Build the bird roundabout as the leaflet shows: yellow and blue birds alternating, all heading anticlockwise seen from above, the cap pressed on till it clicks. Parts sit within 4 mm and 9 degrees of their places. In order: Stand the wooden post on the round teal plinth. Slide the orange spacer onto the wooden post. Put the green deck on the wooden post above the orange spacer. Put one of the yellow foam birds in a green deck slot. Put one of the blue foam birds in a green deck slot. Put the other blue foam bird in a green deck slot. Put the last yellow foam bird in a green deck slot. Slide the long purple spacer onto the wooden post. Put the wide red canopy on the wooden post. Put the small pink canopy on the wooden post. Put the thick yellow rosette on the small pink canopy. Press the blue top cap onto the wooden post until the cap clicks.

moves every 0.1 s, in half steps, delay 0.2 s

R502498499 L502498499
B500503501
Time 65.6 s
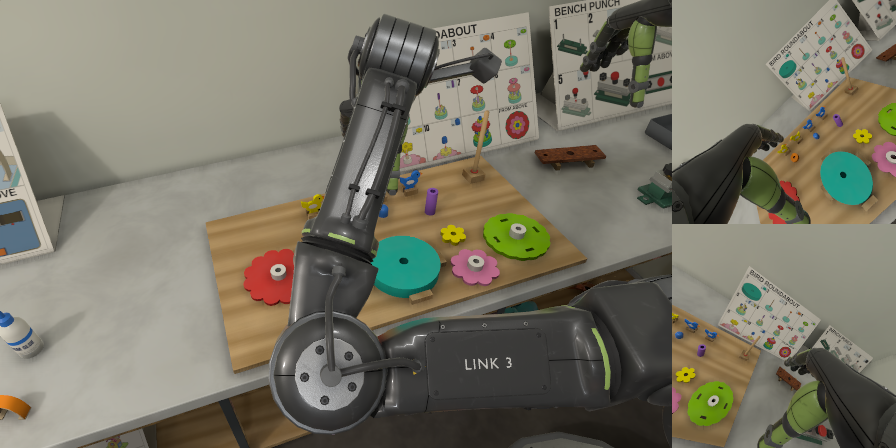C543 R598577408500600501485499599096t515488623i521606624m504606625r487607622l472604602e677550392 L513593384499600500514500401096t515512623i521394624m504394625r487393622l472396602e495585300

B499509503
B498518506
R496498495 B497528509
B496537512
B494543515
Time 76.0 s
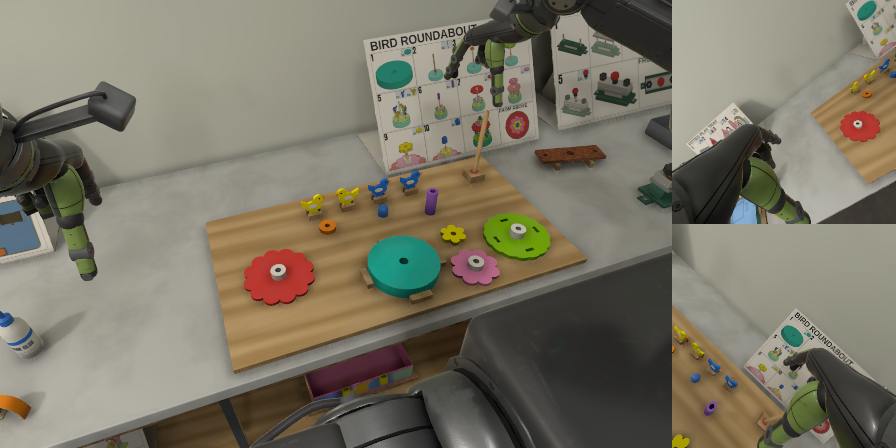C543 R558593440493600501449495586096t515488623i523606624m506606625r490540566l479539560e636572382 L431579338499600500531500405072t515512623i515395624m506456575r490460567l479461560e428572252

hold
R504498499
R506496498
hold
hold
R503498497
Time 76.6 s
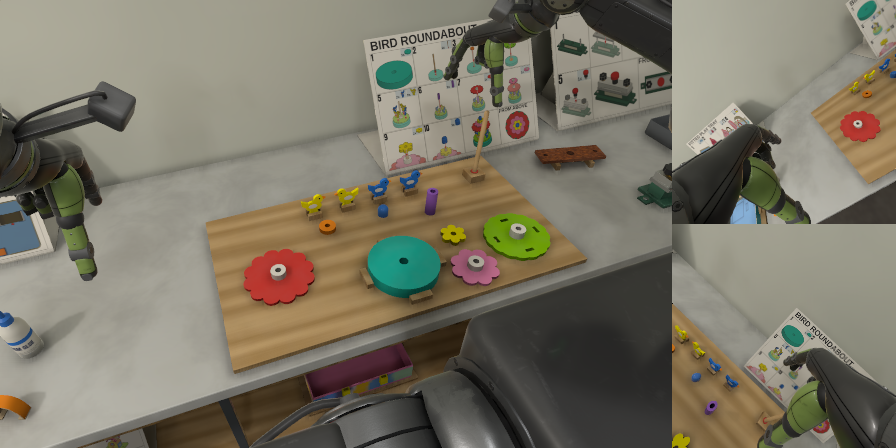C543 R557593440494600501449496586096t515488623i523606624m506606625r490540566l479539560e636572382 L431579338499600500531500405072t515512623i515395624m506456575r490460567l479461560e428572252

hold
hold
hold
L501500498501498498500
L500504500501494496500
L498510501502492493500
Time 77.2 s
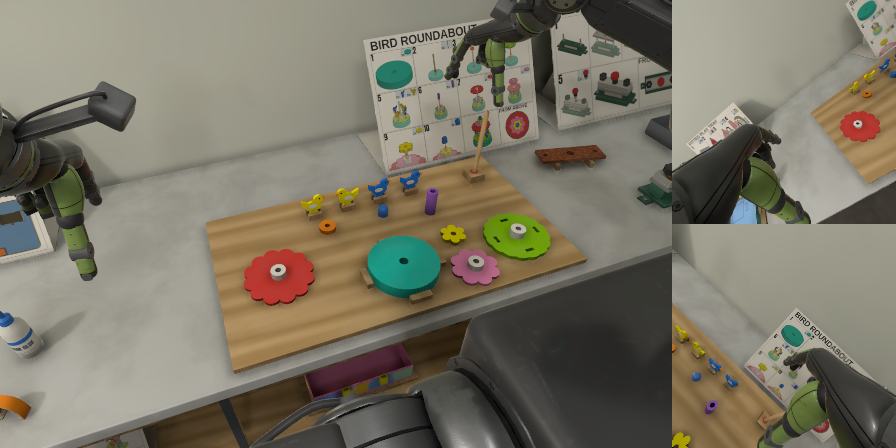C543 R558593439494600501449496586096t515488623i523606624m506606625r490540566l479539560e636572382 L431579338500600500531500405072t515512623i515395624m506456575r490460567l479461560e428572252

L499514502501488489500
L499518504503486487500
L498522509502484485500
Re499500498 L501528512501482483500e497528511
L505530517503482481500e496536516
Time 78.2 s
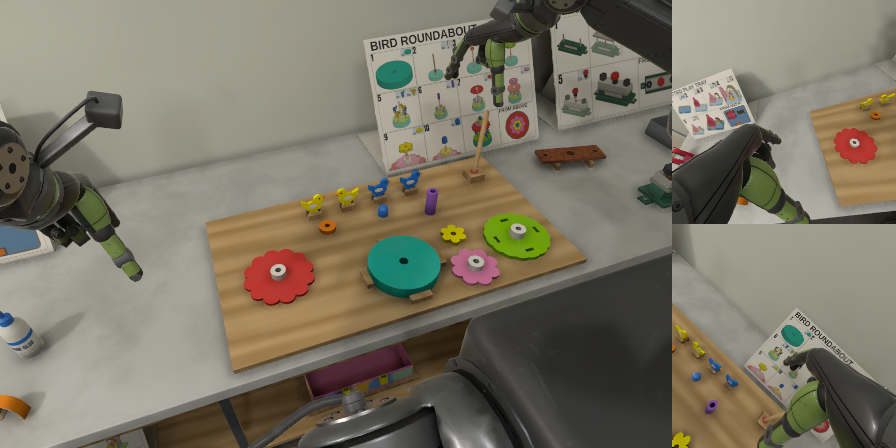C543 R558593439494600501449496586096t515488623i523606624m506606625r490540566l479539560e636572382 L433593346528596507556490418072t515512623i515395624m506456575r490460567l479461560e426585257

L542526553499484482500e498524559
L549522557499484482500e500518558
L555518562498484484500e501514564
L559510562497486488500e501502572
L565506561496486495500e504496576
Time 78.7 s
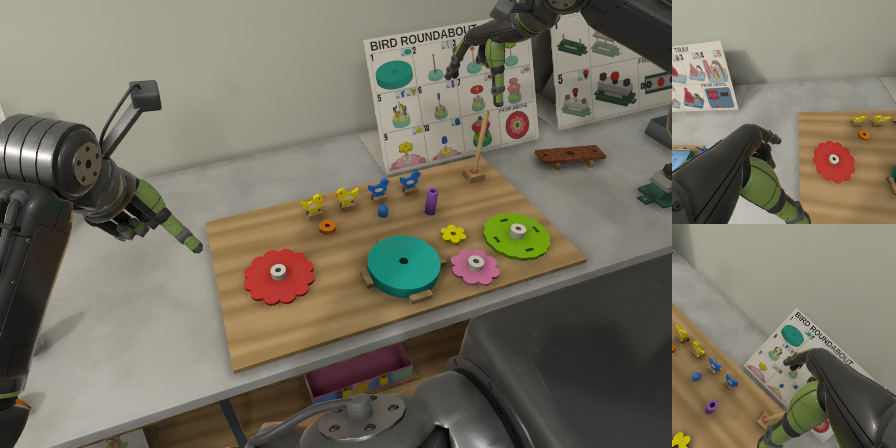C543 R558593439494600501449496586096t515488623i523606624m506606625r490540566l479539560e636572382 L443601361545589512566477428072t515512623i515395624m506456575r490460567l479461560e426592271

L566502558498486499500e505484571
L566496556500486500500e509476570
L562494551499488504500e510470566
L559490546500488508500e514460567
L553488541501486510500e514456558
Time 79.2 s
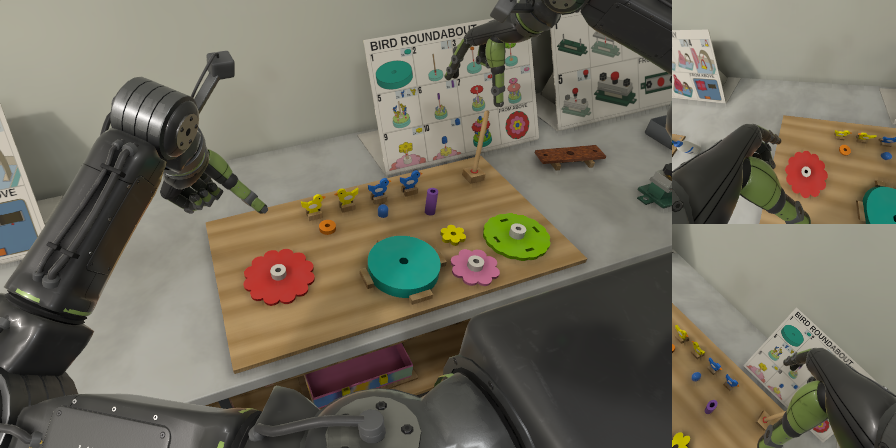C543 R558593440494600501449496586096t515488623i523606624m506606625r490540566l479539560e636572382 L460602377546587516573472438072t515512623i515395624m506456575r490460567l479461560e427590291

L546486537503486512500e517450553
Re498496501 L540484532506486515500e520450548
L533482528507486517500e520448542
L525482522507486517500e520450536
L518480520508486514500e521450530
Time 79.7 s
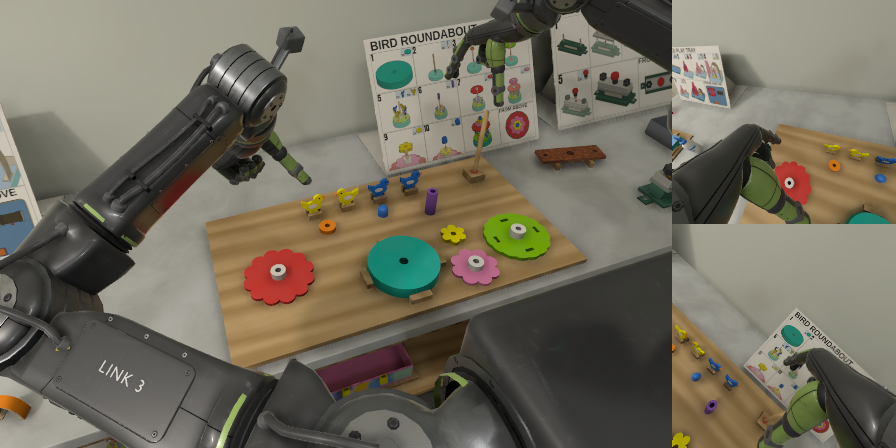C543 R558593440494600501449496586096t515488623i523606624m506606625r490540566l479539560e636572382 L473599389534591523583483447072t515512623i515395624m506456575r490460567l479461560e432577306

L513484517508488514500e519456524
L510482514508490514500e518462520
L507484509508492512500e516464514
L504486507507492510500e513470511
L502486506506494507500e510478507
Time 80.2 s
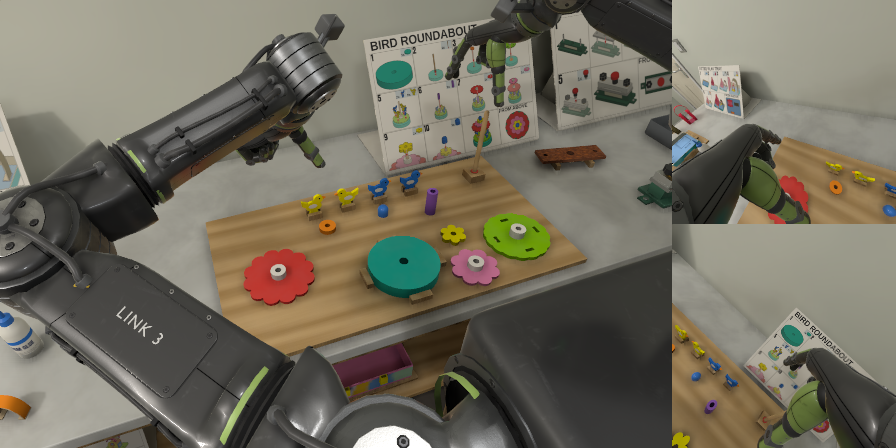C543 R558593440494600501449496586096t515488623i523606624m506606625r490540566l479539560e637572382 L476595395518593533590498457072t515512623i515395624m506456575r490460567l479461560e437564314

L501490502504496505500e508486506
R499498498 Le505494505
hold
L499498498
hold
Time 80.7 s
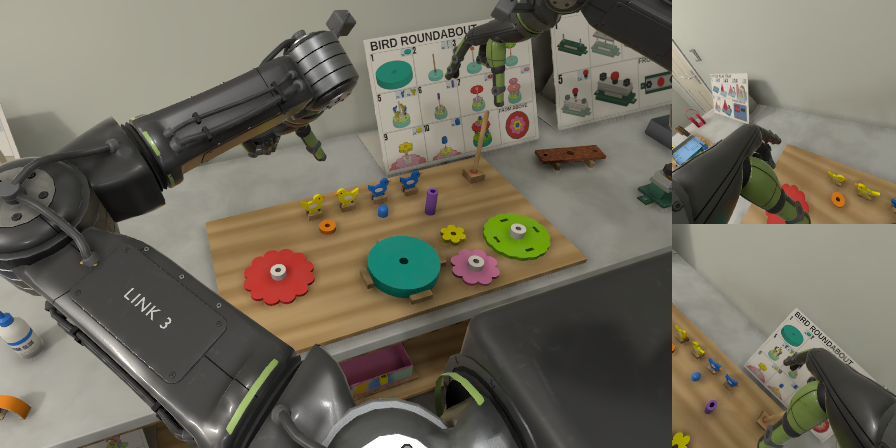C543 R558593440494600501449496586096t515488623i523606624m506606625r490540566l479539560e637572382 L476593396512592537592504460072t515512623i515395624m506456575r490460567l479461560e439559315

hold
hold
hold
L501496496
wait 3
R513512515t500508501i500489501m500492500 L500504492500510500500t500492501i500512501
R528530534501498502500t500512501i500485501m500488500 L499510488499520502500t500488501i500516501
R541546551502494501500t500514501i500487500m500488500 L498516486497528503500t500486501i500514501
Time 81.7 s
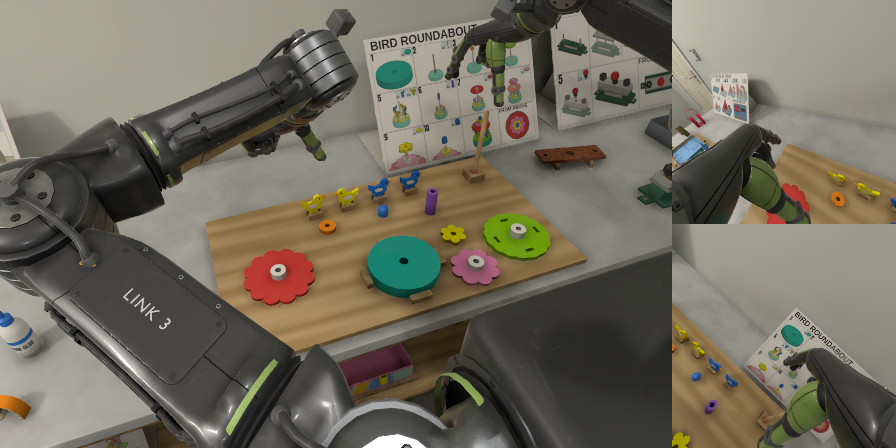C543 R558593440493600501449495586096t515488623i523605625m506606625r490540566l479539560e637572382 L476593396512592536591504460071t515512623i515396624m506456575r490460567l479461560e439559315

R548552559502494501500t500512500i501489500m500488500 L500518484497536503500t500487500i500513500
R541546551501496502500t500512500i500488500m500488500 L499520482497538503500t500487500i500511500
R529532536501496502500t500513500i500488500m500488500 L497520480497538503500t500488500i500504500
R516514519502498501500t500512500i500488500m500488500 L497520480496538501500t500495500i500503500
Rt500510500i500488500m500488500 L499520482496538501500t500497500e480516460
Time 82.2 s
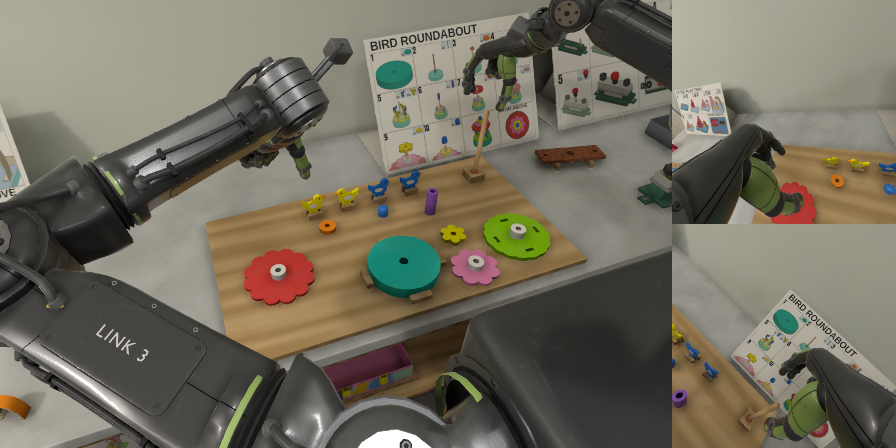C543 R568605454492600501445495584059t515509624i524581625m506585625r490540566l479539560e639578381 L476598392519594529575505434037t515490624i515420625m506456575r490460567l479461560e433563307

Rt500509500i500490500m500488500 L499518482497540503500i500504500r500500499e486512464
Rt500509500m500493500 L499518482497538503500t500489499i501513499m500500497r500500498l500500498e486512464
Rt500503500i500497500m500495500 L499520482496538501500t500496500i500504500m500500499r500500499l501500500
R499498498t500504500m501497500 L500520484496538501500t500502500i500496500m500500501r500500501l500500501
Rt500503499i500498499m500498499r500500499l500501499 L500520484497538503500l500500501
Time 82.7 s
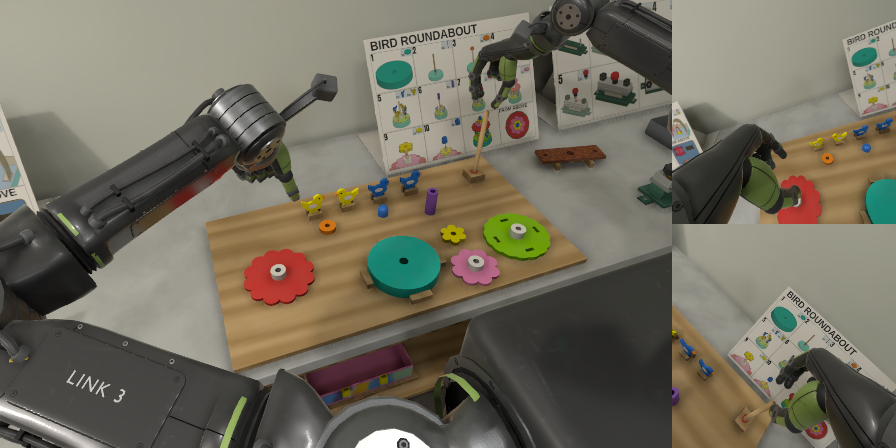C543 R570607455492600502445494583028t515525625i524566625m506568625r490540566l479539560e639580381 L476604387525595517546504411023t515480624i516428625m506456573r490460565l479461559e429568296

Rt501511497i499494498m500495498r500500498l500501498 L499520482497538503500
Rt500503500i500499500m500498500r500500499l500500499 L499520482497538503500t500501500
Rt500507498i500497499m500496499r500500498l500500499 L501520483497538503500
Rt501511497i500495499m500494498r500500497l500500497 L502516485498532501500
Rt500496501i500503501m500502501r500500501l500500501 L501510489498522501500
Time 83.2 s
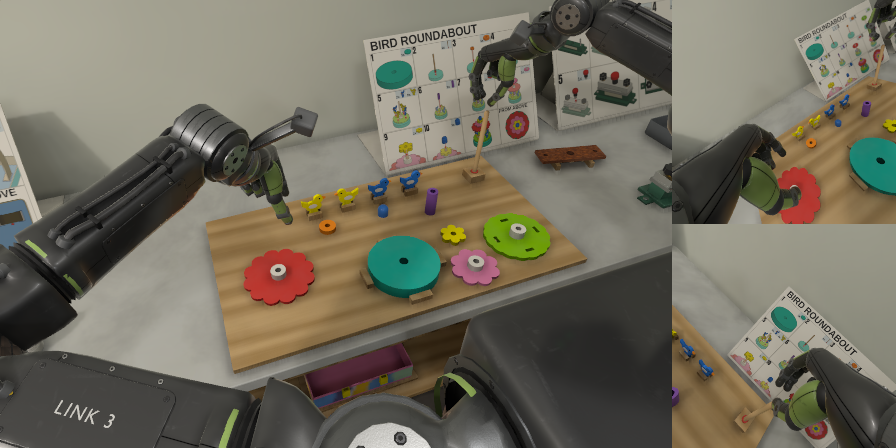C543 R569607455492600502445494583016t516532623i523562625m506564625r490540565l479539559e639580381 L476610382527596505512501401031t515485624i515422625m506456575r490460566l479461560e426572290

L500504494498512501500
Rl500500502 L501500496
hold
hold
hold
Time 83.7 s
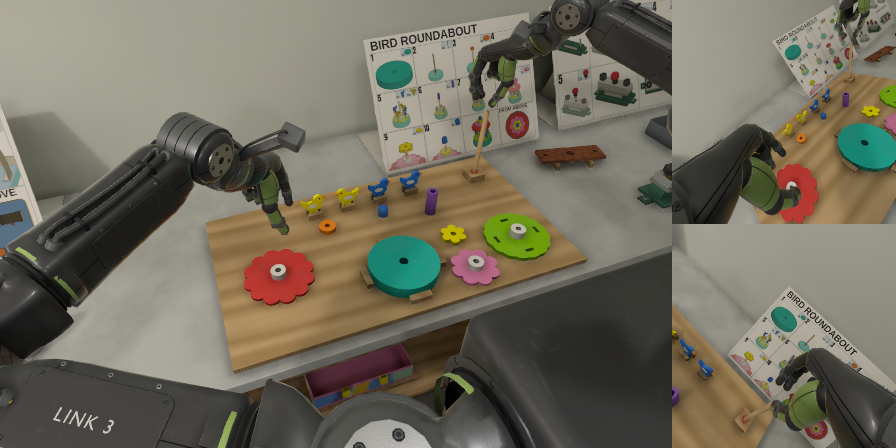C543 R569607455492600502445494583021t515529624i523565625m506565625r490540566l479539559e639580381 L475613380526596499497500400031t515485624i515422625m506456575r490460566l479461560e426573289

hold
hold
R499498498
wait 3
R507514496
R513530494
R512542497
R506544498
R501544498
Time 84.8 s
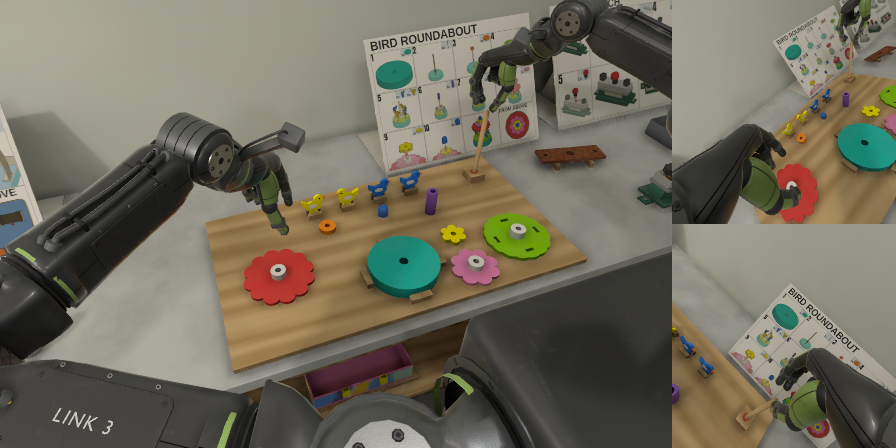C543 R570610455492600502445494583021t515529624i523565625m506565625r490540566l478539559e640581381 L475612380526596499498500400031t515485624i515422625m506456575r490460566l479461560e426573289

R501540498
R501532498
R501522498
hold
R499502498
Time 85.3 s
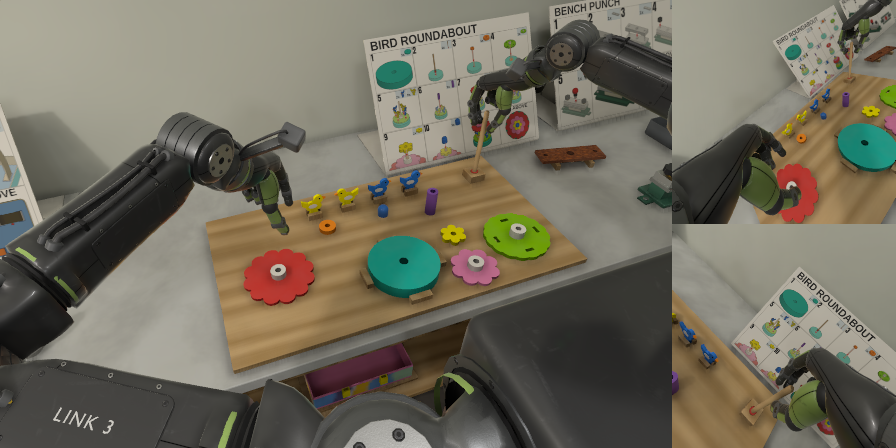C543 R571622455492600502445494583021t515529624i523565625m506565625r490540566l478539559e641586380 L475612380526596499498500400031t515485624i515422625m506456575r490460566l479461560e426573289

R499498498
hold
Rt500505500i500495500m500495500
hold
Rt500505500i500495500m500495500
Rt500504500i500495500m500495500
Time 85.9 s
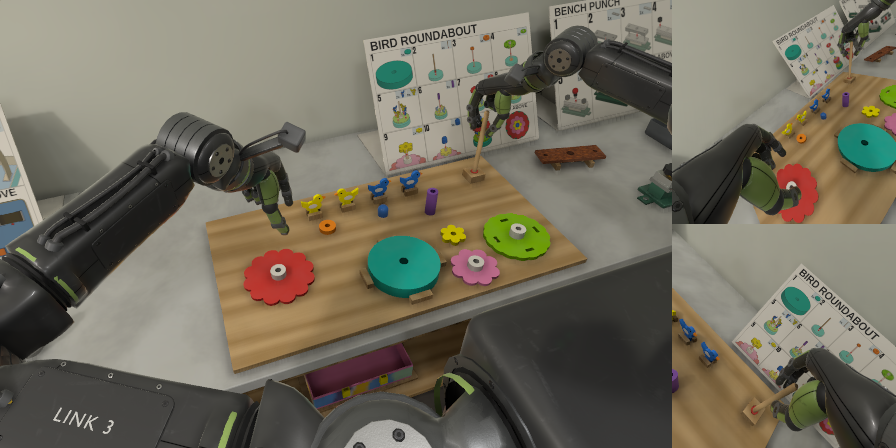C543 R571623455492600502445494583019t515530624i523564626m506564626r490540566l478539559e641587379 L475612380526596499498500400031t515485624i515422625m506456575r490460566l479461560e426573289

Rt500504500i500495500m500495500
Rt500504500i500494500m500494500
Rt499504500i500494500m500494500
Rt500501499i500499499m500499499
Rt500506498i499498498m500498498r500500499l500500499
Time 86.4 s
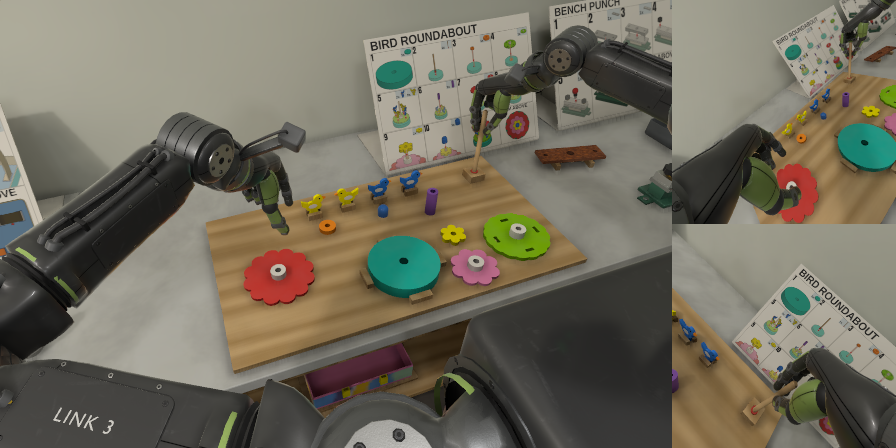C543 R571623455492600502445494583004t516536624i524556626m506555626r490540566l478539559e641587379 L475612380526596499498500400031t515485624i515422625m506456575r490460566l479461560e426573289

Rt501508497r500500497l501500497
Ri499497499m500497498
R501490498r500500497l501501497
R501478498r500500497
R501462498l500500498
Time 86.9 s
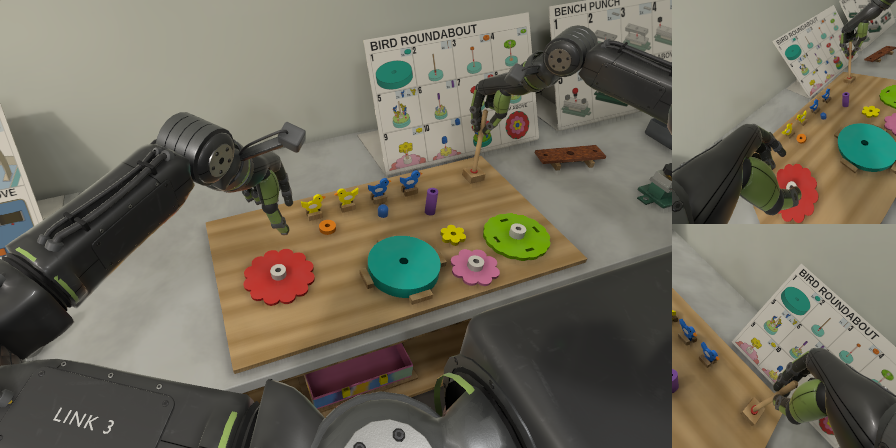C543 R571623455492600502445494583002t516538624i523555625m506555625r490540563l479539557e641587379 L475612380526596499498500400031t515485624i515422625m506456575r490460566l479461560e426573289

R498452494r500500497l500500498
R491452475
R484462450499498498500e515482494
R478478423r499501499l500501499e529486486
R471494402500496500500
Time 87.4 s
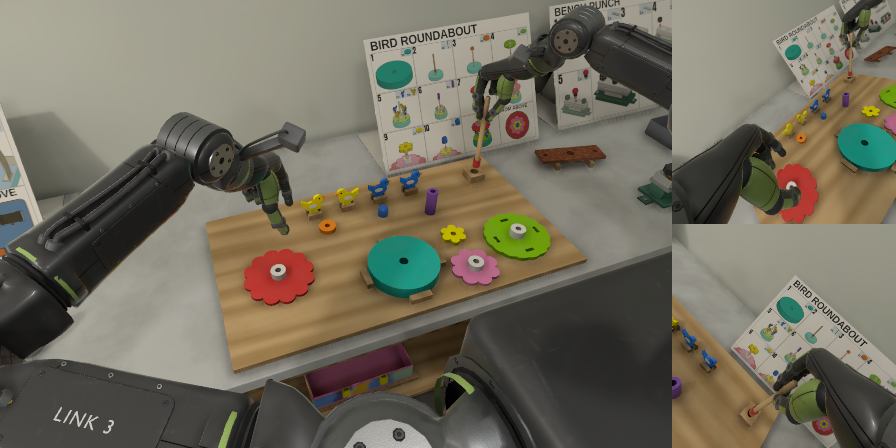C543 R570614453491600502445494583002t516538624i523555625m506554625r491540559l479540554e642584380 L476612380526596499498500400031t515485624i515422625m506456575r490460566l479461560e426573289

R466500393
R466502393498496501500r500501499
R463502396498496501500
R456502400498496501500
R441502408498496501500
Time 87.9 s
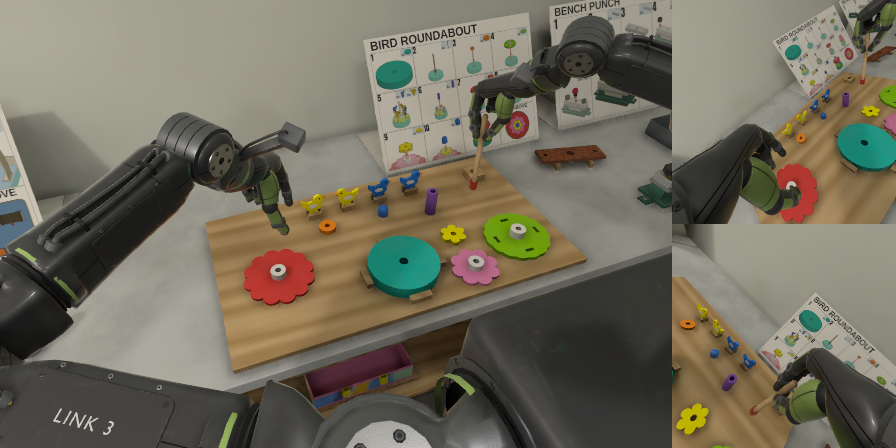C543 R562612428492600502443493582002t516538624i523555625m506554625r490541558l478541553e649583376 L476612380526596499498500400031t515485624i515422625m506456575r490460566l479461560e426573289

R427502419e451494526
R419502425499496498500
R416502430499496498500
R414504431498496501500
R419500431
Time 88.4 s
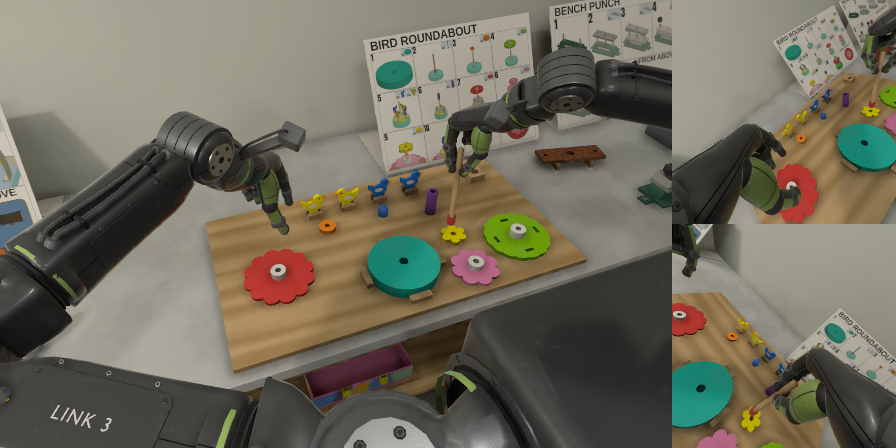C543 R545613405492600502440493580002t516538624i523555625m506554625r490542558l478541553e640582381 L475612380526596499498500400031t515485624i515422625m506456575r490460566l479461560e426572289

R434500444500496500500e426492519
R451498460e443494512
R478498479e468500505
R494496493e490500501
hold
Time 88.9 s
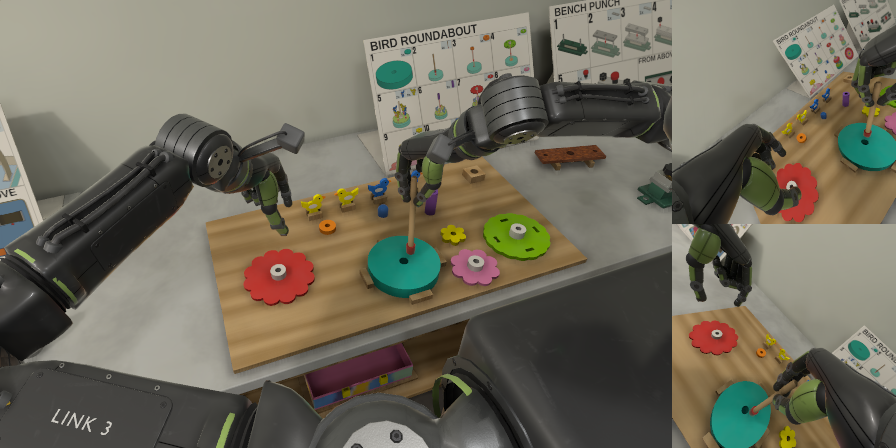C543 R525614389492600501438494578002t516538624i523555625m506554625r490542558l478541553e619582387 L475613380527596499498500400031t515485624i515422625m506456575r490460566l479461560e426574289

hold
hold
hold
R501506496
R499514496
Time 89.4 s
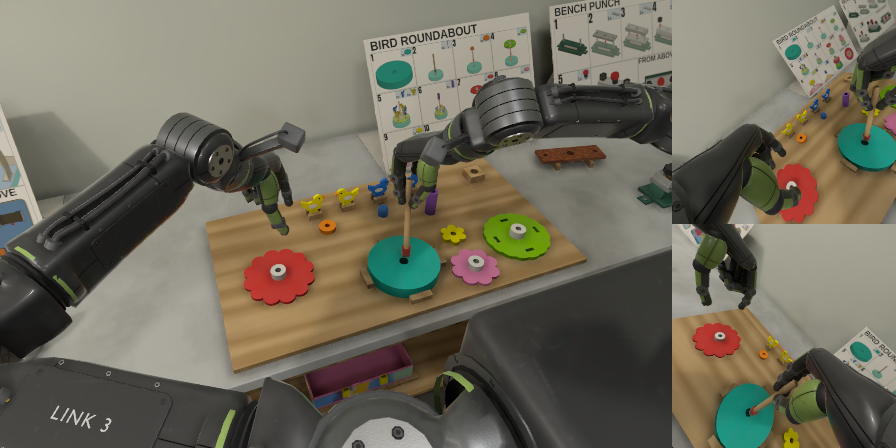C543 R524614388492600501438494578002t516538624i523555625m506554625r490542558l478541553e618582387 L475613380526596499498500400031t515485624i515422625m506456575r490460566l479461560e426573289

R499512498
hold
hold
hold
hold
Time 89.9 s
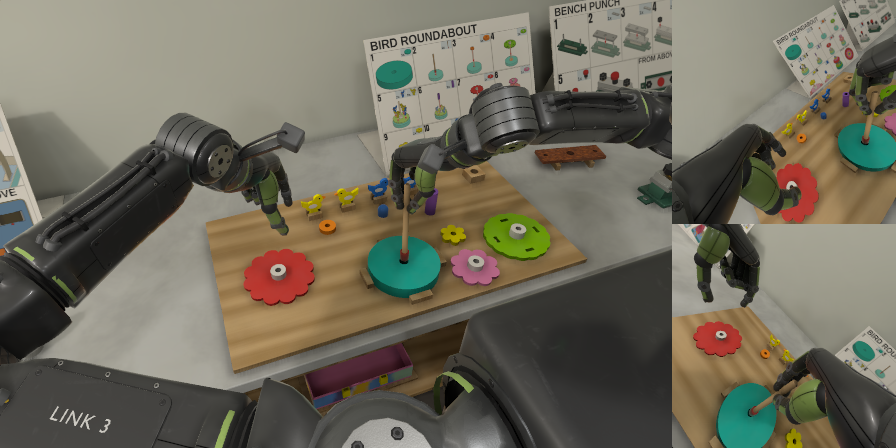C543 R524616388492600501438494578002t516538624i523555625m506554625r490542558l478541553e617583387 L475612380526596499498500400031t515485624i515422625m506456575r490460566l479461560e426573289

hold
hold
hold
hold
R504498499
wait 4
R501500498
R501502498
R501504498
R504504499
R504506499
R502510499
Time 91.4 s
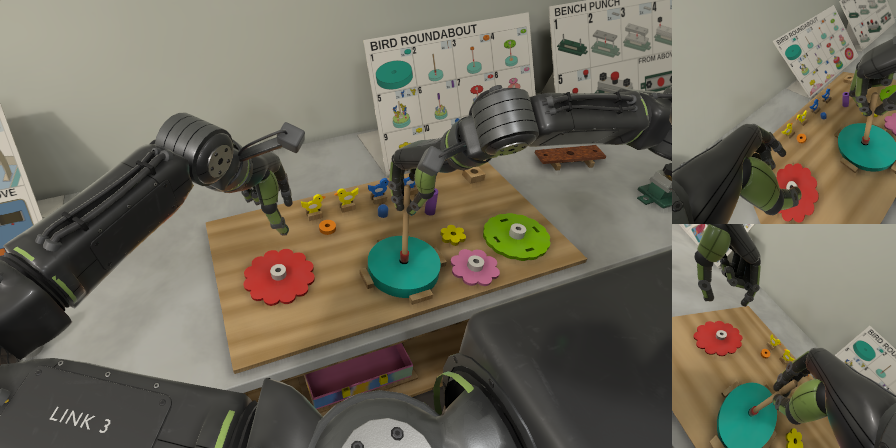C543 R524617388492600501438494578002t516538624i523555625m506554625r490542558l478541553e617584387 L475613380527596499498500400031t515485624i515422625m506456575r490460566l479461560e426573289

R501512498
R501508498
hold
R504498499
hold
